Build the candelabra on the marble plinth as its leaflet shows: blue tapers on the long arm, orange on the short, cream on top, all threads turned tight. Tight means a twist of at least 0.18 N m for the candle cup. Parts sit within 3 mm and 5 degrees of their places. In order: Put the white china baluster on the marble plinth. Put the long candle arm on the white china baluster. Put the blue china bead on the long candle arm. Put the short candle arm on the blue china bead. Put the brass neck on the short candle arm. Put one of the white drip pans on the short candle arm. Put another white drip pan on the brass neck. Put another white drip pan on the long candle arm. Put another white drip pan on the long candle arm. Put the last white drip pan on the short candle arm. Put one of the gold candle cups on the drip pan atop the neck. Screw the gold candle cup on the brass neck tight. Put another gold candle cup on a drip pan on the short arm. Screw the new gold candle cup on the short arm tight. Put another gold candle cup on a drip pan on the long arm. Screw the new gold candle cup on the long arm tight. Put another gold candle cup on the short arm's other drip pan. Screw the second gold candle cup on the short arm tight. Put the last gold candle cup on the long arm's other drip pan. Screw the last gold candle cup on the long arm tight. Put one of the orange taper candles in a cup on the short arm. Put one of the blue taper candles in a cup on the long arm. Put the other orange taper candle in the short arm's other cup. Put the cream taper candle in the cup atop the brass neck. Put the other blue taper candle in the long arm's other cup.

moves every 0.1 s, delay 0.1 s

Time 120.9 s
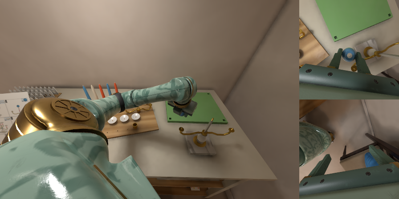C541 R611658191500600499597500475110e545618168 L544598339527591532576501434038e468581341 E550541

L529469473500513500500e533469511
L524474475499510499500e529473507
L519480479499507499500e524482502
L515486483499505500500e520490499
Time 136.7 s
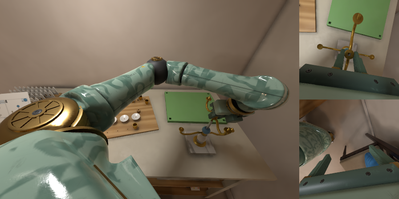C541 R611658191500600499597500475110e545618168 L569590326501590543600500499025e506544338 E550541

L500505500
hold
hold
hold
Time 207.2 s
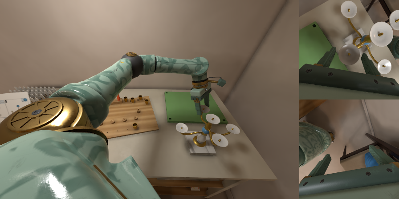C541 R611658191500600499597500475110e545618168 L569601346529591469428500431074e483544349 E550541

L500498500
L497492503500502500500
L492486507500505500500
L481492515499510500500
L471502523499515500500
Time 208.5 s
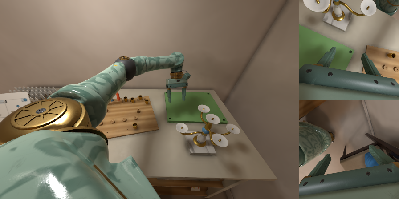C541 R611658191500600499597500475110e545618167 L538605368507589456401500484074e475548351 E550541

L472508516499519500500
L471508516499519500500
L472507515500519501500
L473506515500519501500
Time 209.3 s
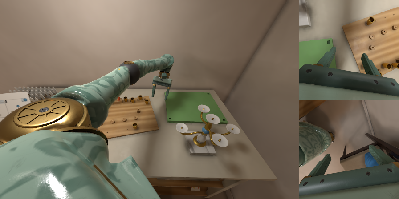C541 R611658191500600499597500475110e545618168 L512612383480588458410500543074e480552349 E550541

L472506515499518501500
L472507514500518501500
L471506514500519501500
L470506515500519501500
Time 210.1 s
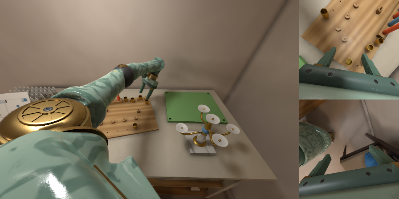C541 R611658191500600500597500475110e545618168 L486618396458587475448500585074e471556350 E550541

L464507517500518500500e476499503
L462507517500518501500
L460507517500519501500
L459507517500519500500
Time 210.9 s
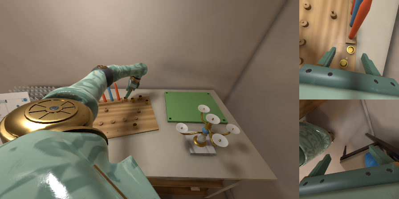C541 R611658191500600500597500475110e545618168 L455624409450586497494500600074e450557350 E550541

L490502503500503500500
L497500501
hold
hold
hold
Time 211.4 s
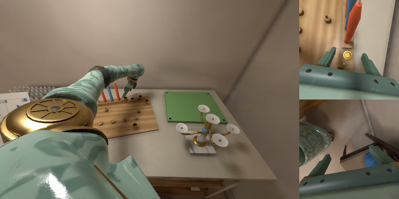C541 R611658191500600499597500475110e545618168 L452625410450586498497500600074e448557349 E550541

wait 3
L501508500501500500472
L501518499
L500524499
L500524500500500499500
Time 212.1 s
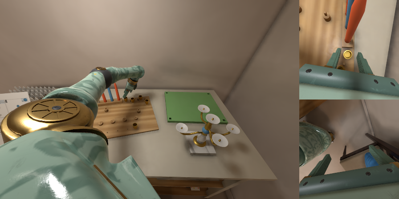C541 R611658191500600499597500475110e545618168 L453629410450586499497500600046e449559349 E550541

L500521500
L500516500
L500509500
hold
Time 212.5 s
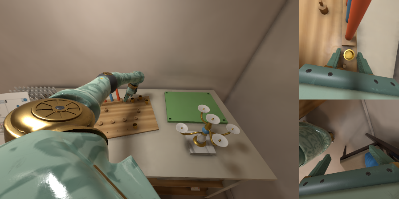C541 R611658191500600499597500475110e545618168 L453639410450587498497500600046e455564348 E550541

hold
hold
L500499500500500500472
hold
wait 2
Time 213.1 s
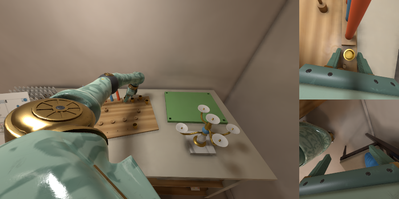C541 R611658191500600499597500475110e545618168 L452639410450587499497500600046e455564348 E550541

hold
hold
L500498500
L500489499
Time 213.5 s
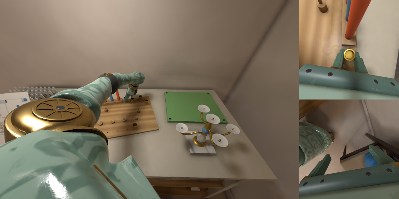C541 R611658191500600499597500475110e545618168 L453639410450587499497500600028e455564348 E550541

L502478498500502500500
L510470493500505500500
L519467486500509500500
L527467480499511500500
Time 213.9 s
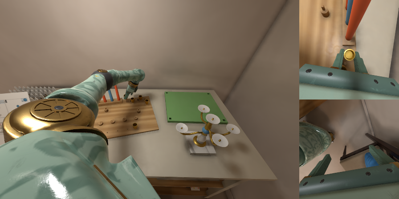C541 R611658191500600499597500475110e545618168 L456629408450587502503499600028e445557349 E550541

L533469476499512500500e488482501
L537471473499513501500
L538473471499514501500
L539476471499515500500
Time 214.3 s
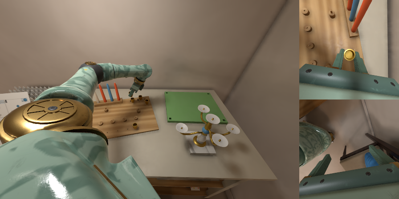C541 R611658191500600499597500475110e545618168 L470616398451587512522499598028e441551349 E550541

L539477471499515500500
L539478470499516500500
L540479469499517500500
L540480469499518500500
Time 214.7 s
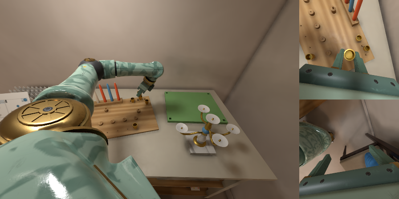C541 R611658191500600499597500475110e545618168 L485607387455587522542499591028e443549350 E550541

L540481469499519501500
L539482469499519501500
L539482470500519500500
L538483469500518500500
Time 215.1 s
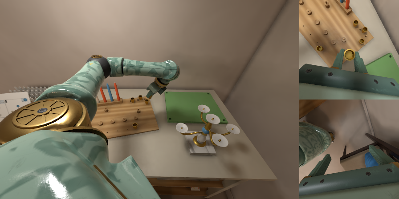C541 R611658191500600499597500475110e545618168 L502599373462587533565500576028e451546351 E550541

L538484468499518500500
L539484468499519500500
L539484468500519500500e533485499
L540485466500518499500
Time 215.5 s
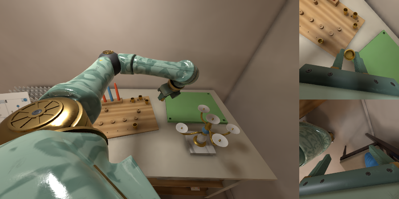C541 R611658191500600499597500475110e545618167 L521591358474586543586500551028e467540352 E550541

L540485465499518499500
L540486464499517500500e537484492
L540487464500516500500
L540487464500515500500
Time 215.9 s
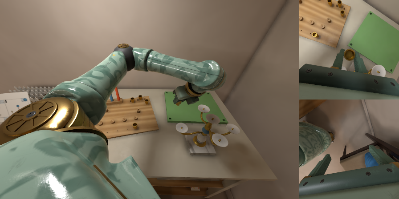C541 R611658191500600499597500475110e545618167 L537586345485587548595500530028e480536350 E550541

L539489464500515500500
L539490464500514499500
L538492465499512499500e536502481
L534495470499510499500e531506482
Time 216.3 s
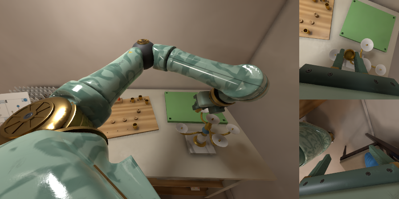C541 R611658191500600499597500475110e545618168 L556581328496586550600501506028e501532341 E550541

L528499476500509499500
L521504485500507499500
L514507492500505499500e510505493
L507505498e504500497
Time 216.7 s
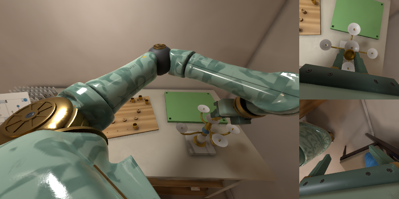C541 R611658191500600499597500475110e545618168 L567581319502587550600501495028e509534336 E550541

hold
hold
L499500500
hold
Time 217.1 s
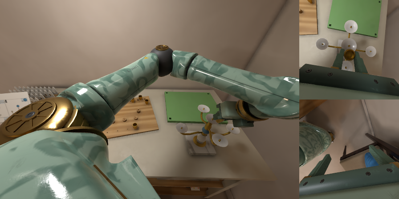C541 R611657191500600499597500475110e545618168 L569582318504587550600500493028e510534335 E550541

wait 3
L499499500
hold
hold
L500501508
L500502516
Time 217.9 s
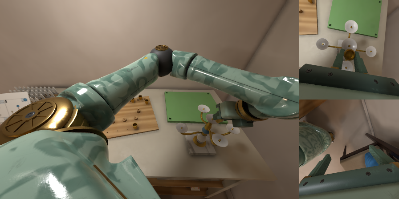C541 R611658191500600499597500475110e545618168 L569582319504586550600500493028e509535336 E550541

L500504517499500500500
L501504513
L500505508
L500505504
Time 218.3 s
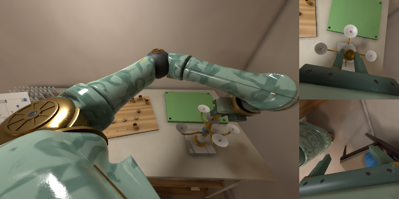C541 R611657191500600499597500475110e545618167 L569584325503587549600500493028e507538338 E550541

hold
hold
hold
hold
L500501500
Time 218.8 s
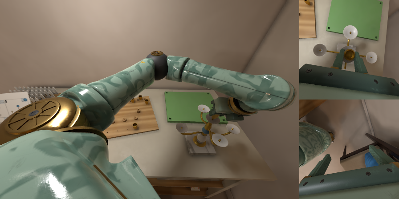C541 R611658191500600499597500475110e545618168 L569585326504587549600500493028e506539338 E550541

L500503500
L500506499
L500507499
L500506500
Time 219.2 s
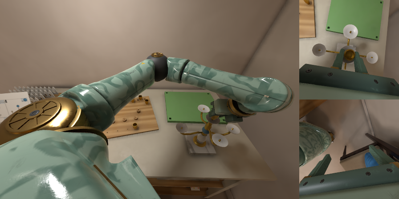C541 R611658191500600499597500475110e545618168 L569587326504587550600500493028e506541338 E550541

L499505500
L499503499
hold
hold
L499501499500500501518
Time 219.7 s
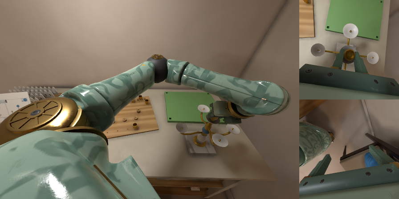C541 R611658191500600499597500475110e545618168 L569589326504587550600500493028e506542338 E550541

hold
hold
hold
L500500500496500500500
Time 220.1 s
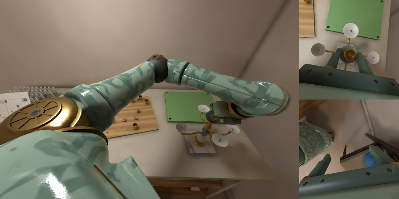C541 R611658191500600499597500475110e545618168 L569589326503587550600501493046e507542338 E550541

L500500500489500500500
L499499500484500501500
L499499499483500501500
L500499498483500501500
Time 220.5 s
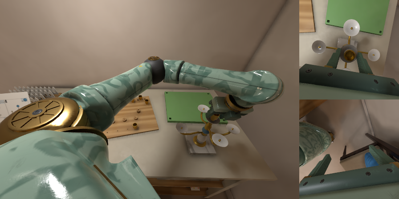C541 R611657191500600499597500475110e545618167 L569589326502595531600500493046e503545340 E550541

L500499498483500501500
L499499498482500502500
L499498499483500502500
L499498499487489500500e496505502
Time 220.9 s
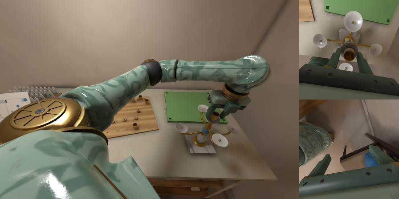C541 R611658191500600499597500475110e545618168 L569589325500600508600501493046e501547341 E550541

L500499500494468499500
L500500500499454500500
L500499500501450501500
L499499499501450500500
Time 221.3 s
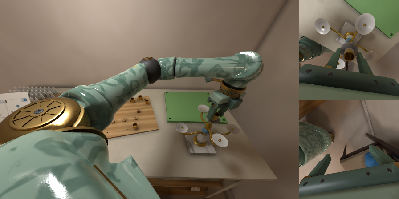C541 R611657191500600499597500475110e545618168 L569588325499600500587501550046e500543342 E550541

L499499500500450500500
L499499500500450500500
L500499500500450500500
L500500500500450501500
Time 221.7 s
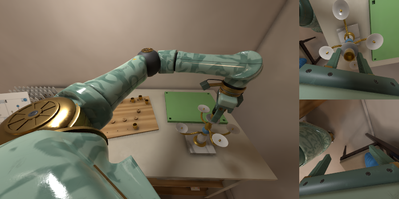C541 R611658191500600499597500475110e545618168 L569588325500600500529500596046e499537343 E550541

L500500500500450501500e499488499
L500499500501450500500
L499499500501450500500
L499499499500450500500
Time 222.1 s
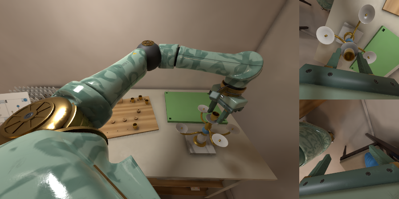C541 R611658191500600499597500475110e545618168 L569589325500600500455500589046e499531342 E550541

L500499499500450500500
L500499500500450501500
L500499500500450500500
L499499500501461500500
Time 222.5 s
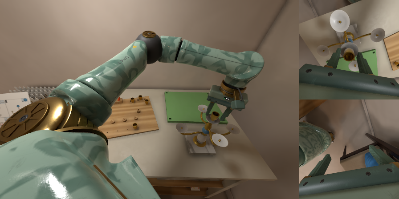C541 R611658191500600499597500475110e545618168 L569589325500600500406500534046e499524341 E550541

L499499500500482500500
L500500500500496500500
L500500500
hold
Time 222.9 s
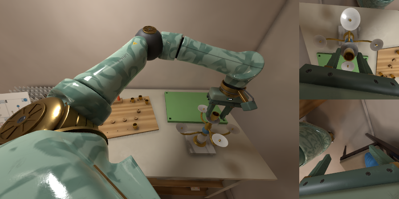C541 R611658191500600499597500475110e545618168 L569589325500600500402500518046e499523340 E550541

L499499500500500500472
hold
hold
hold
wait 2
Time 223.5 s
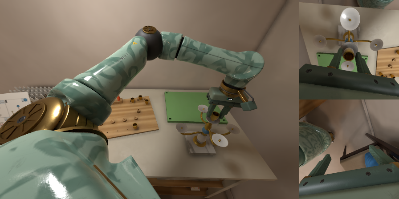C541 R611658191500600499597500475110e545618168 L569589325500600500402500518028e499523340 E550541

hold
hold
L499500499500512500500
L499500499499534500500
L499500499499549500500
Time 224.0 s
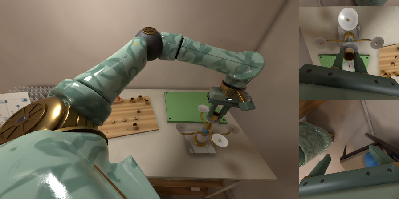C541 R611658191500600499597500475110e545618168 L569589325500600500408500540028e499525341 E550541

L499500499499554500500
L499500499499555500500
L499500499499555499500
L499500499499554499500
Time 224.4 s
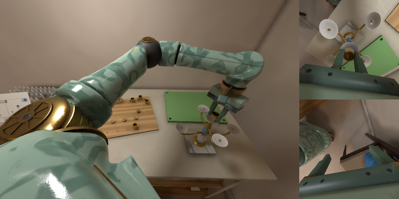C541 R611658191500600499597500475110e545618168 L569589325500600500467500594028e499532342 E550541

L499500499499554500500
L499500499499554500500
L499500499499554500500
L499500499499554500500
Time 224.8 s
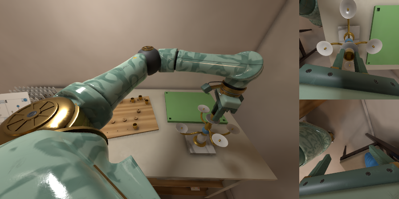C541 R611658191500600499597500475110e545618168 L569589325500600501536499593028e499537343 E550541

L499500499498554500500
L499500499498554500500e501520499
L499500499499554500500
L499500499499554500500
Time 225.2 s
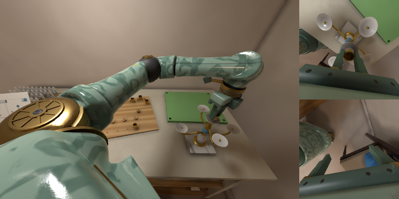C541 R611658191500600499597500475110e545618168 L569588325500600501596500528028e500546342 E550541

L499500499499554500500
L499500499499555500500
L499500499499555500500e504518495
L499500499499554500500
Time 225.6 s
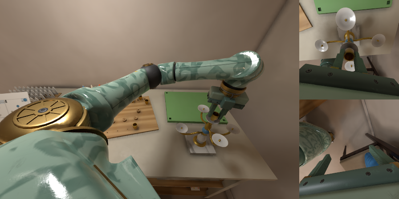C541 R611658191500600499597500475110e545618167 L569588325500600500586500448028e501553341 E550541

L499500499499554500500
L499500499499554500500e501505498
L499500499499554500500e500499500
L499500499499554500500e500500500
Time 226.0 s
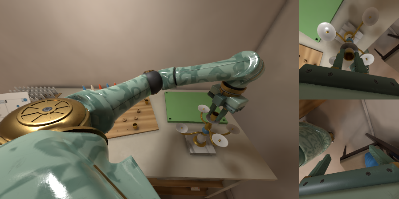C541 R611658191500600499597500475110e545618168 L569589325500600501521501402028e502556339 E550541

L499500499499554500500e500501500
L499500499499542500500
L499500499499520500500
L499500499499505500500
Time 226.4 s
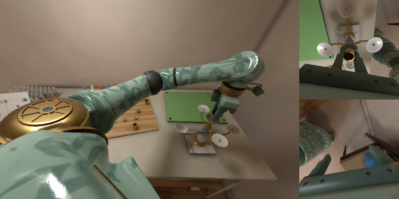C541 R611658191500600499597500475110e545618168 L569589325500600501464501407028e502557339 E550541

hold
hold
L499500499499500500510
hold
hold
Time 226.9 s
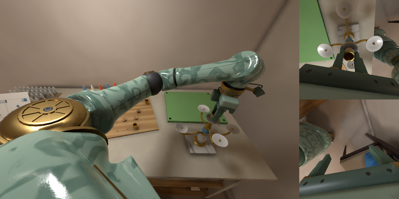C541 R611658191500600499597500475110e545618168 L569589325500600501463501407032e502557339 E550541

L500500500
L500500500500487500500
L500500500500466500500
L499499500500451500500
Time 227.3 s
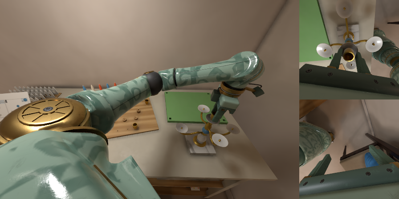C541 R611658191500600499597500475110e545618168 L569589325500600500477500403038e501555340 E550541

L499499500500446501500
L500499500500446501500
L500499500501446500500
L500499500501446500500
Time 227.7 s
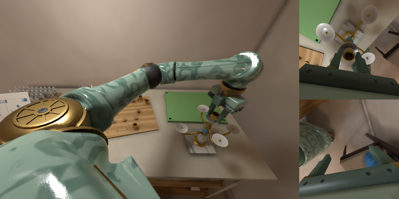C541 R611658191500600499597500475110e545618168 L569589325499600499545500411038e500549342 E550541

L499499500501447500500
L500499500500446500500
L500499500500446500500
L499499500500446501500
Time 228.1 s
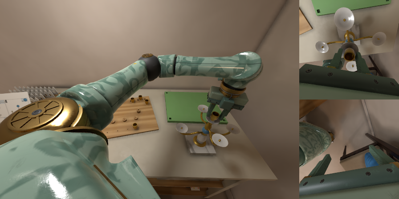C541 R611658191500600499597500475110e545618168 L569589325500600500596500472038e499542343 E550541

L499499499500446501500
L500499500501446500500
L500499500501447500500
L499499500500447500500
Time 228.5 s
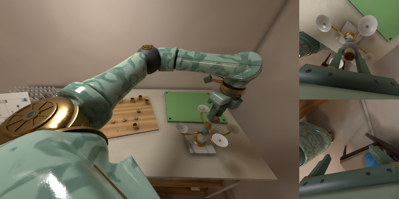C541 R611658191500600499597500475110e545618168 L569589325500600500581500559038e499533342 E550541

L499499499500446500500
L500499500500446501500
L500500500500446501500
L500500500501446500500
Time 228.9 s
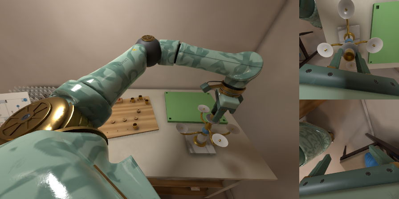C541 R611658191500600499597500475110e545618168 L569589325500600500523500597038e499528342 E550541

L499499499501446500500
L499499499500447500500
L500499500500447500500
L500499500500446500500
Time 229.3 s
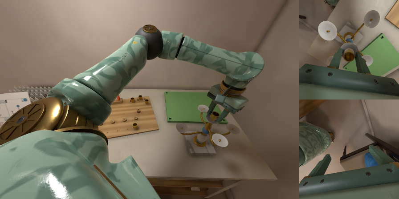C541 R611658191500600499597500475110e545618168 L569589325500600500437500577038e500520339 E550541

L500499500500446500500
L499499500500458500500
L500499500500480500500
hold
